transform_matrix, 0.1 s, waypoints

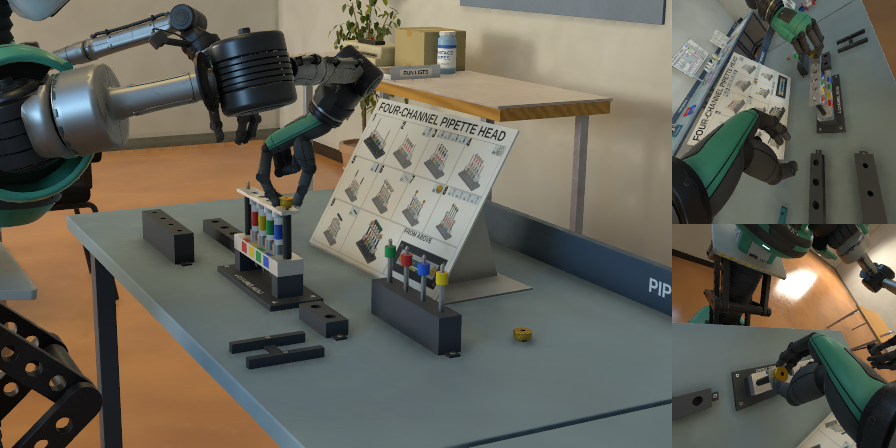R 467 -84 168, 0 0 -100, -75 66 0, 16, tips 15 31 124, 24 63 125, 6 63 125, -9 40 61, -21 40 55. L 491 219 217, 0 -1 -100, -49 87 -1, 33, tips 15 -23 125, 23 -71 125, 6 -71 126, -10 -40 66, -21 -39 60. Base. Camera -206 -1621 548, 43 87 -24, 90 -44 0
right matrix: -0.661 -0.751 0.002 0.467 -0.751 0.661 0.004 -0.084 -0.004 0.001 -1.000 0.168; gripper: 0.016; thumb: 0.015 0.031 0.124; index: 0.024 0.063 0.125; middle: 0.006 0.063 0.125; ring: -0.009 0.040 0.061; little: -0.021 0.040 0.055
left matrix: -0.870 -0.493 -0.002 0.491 -0.493 0.870 -0.010 0.219 0.007 -0.007 -1.000 0.217; gripper: 0.033; thumb: 0.015 -0.023 0.125; index: 0.023 -0.071 0.125; middle: 0.006 -0.071 0.126; ring: -0.010 -0.040 0.066; little: -0.021 -0.039 0.060
base: 0.000 0.000 0.000

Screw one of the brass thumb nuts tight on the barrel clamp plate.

right matrix: -0.852 -0.524 0.007 0.466 -0.524 0.852 0.009 -0.083 -0.011 0.004 -1.000 0.169; gripper: 0.002; thumb: 0.019 0.060 0.111; index: 0.021 0.048 0.120; middle: 0.005 0.049 0.118; ring: -0.009 0.040 0.060; little: -0.021 0.040 0.054
left matrix: -0.870 -0.493 -0.002 0.490 -0.493 0.870 -0.009 0.218 0.006 -0.007 -1.000 0.217; gripper: 0.034; index: 0.024 -0.071 0.125; middle: 0.007 -0.072 0.126; little: -0.022 -0.039 0.059
